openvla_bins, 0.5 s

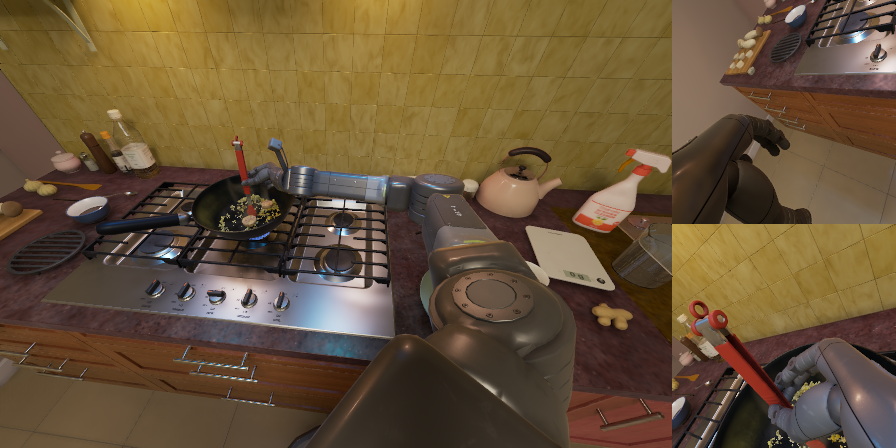R -262 -128 711, -93 27 26, 4 -63 78, 6, tips 15 35 124, 23 56 125, 7 56 124, -10 43 56, -22 42 51. L -485 270 215, 0 74 67, 72 47 -52, 68, tips 15 -5 125, 24 -88 125, 7 -89 126, -10 -41 66, -22 -39 59. Base. Head -46 42. Camera 569, 0 -74 -67

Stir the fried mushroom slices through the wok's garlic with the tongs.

182 119 137 128 128 128 0 128 128 128 128 128 128 128 129 129 128 128 128 128 128 128 148 110 162 128 111 112 146 128 123 128 128 133 128 128 134 127 128 128 128 128 128 128 128 128 128 128 128
